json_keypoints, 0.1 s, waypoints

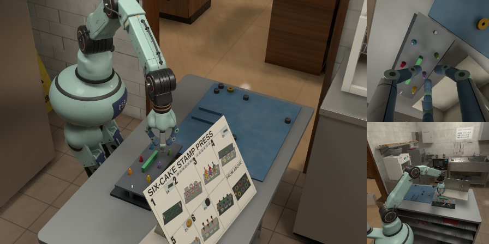R 420 -408 133, 0 0 -100, 99 -14 0, 30, tips 0 -23 146, 20 12 146, -19 11 146. Base. Camera 859 -1611 1211, -23 76 -61, 95 30 2
{"arm": {"points": [419.1, -408.7, 252.9, 395.2, -404.7, 132.8, 444.2, -411.8, 133.0], "thumb": [0.0, -23.4, 146.3], "index": [20.0, 12.1, 146.1], "middle": [-18.7, 10.9, 146.1]}, "base": [0.0, 0.0, 0.000]}

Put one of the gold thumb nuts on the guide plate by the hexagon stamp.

{"arm": {"points": [449.6, -368.1, 252.9, 425.0, -363.0, 132.9, 474.8, -371.2, 132.9], "thumb": [0.0, -22.7, 145.9], "index": [19.8, 11.3, 146.2], "middle": [-19.1, 11.0, 146.3]}, "base": [0.3, 0.5, 0.000]}
